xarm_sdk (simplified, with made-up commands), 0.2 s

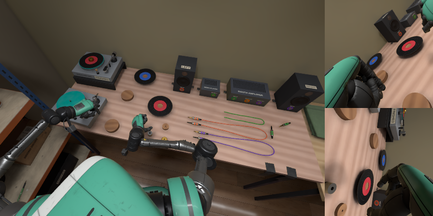R 454 -105 151, 37 -60 -71, 86 51 1, 29, tips 15 16 125, 15 77 125, 6 44 74, -10 40 66, -22 39 60. L 530 153 194, 22 -26 -94, -61 71 -34, 0, tips 21 -44 80, 18 -48 125, 6 -44 75, -10 -40 66, -22 -39 60. Base. Camera 50 -132 913, 54 -8 -84, -12 -99 1
right.set_servo_cartesian([454.4, -104.9, 150.9, 179.5, 45.0, 120.5])
right.set_gripper_position(260)
right.move_thumb(15.1, 15.9, 124.6)
right.move_index(15.3, 76.9, 125.3)
right.move_middle(6.0, 43.7, 74.2)
right.move_ring(-9.9, 40.3, 66.4)
right.move_little(-21.5, 39.0, 60.1)
left.set_servo_cartesian([529.7, 152.8, 193.6, -160.3, 0.0, -139.3])
left.set_gripper_position(0)
left.move_thumb(20.8, -44.2, 80.2)
left.move_index(17.7, -47.7, 124.5)
left.move_middle(5.8, -43.5, 74.8)
left.move_ring(-10.0, -39.9, 66.3)
left.move_little(-22.1, -38.7, 60.2)
base.move(0.0, 0.0, 0.0)

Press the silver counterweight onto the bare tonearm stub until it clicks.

right.set_servo_cartesian([453.8, -105.8, 142.6, 179.3, 45.0, 120.4])
right.set_gripper_position(262)
right.move_thumb(15.0, 16.2, 124.6)
right.move_index(15.3, 77.0, 125.3)
right.move_middle(6.0, 43.8, 74.2)
right.move_ring(-9.8, 40.4, 66.8)
right.move_little(-21.2, 39.8, 59.6)
left.set_servo_cartesian([528.3, 151.4, 194.5, -160.3, 0.1, -139.3])
left.move_thumb(20.7, -44.3, 80.1)
left.move_index(17.5, -47.3, 124.2)
left.move_middle(5.8, -43.3, 75.0)
left.move_ring(-9.9, -39.9, 66.2)
left.move_little(-22.0, -38.7, 60.1)
base.move(-0.5, -0.5, 0.0)
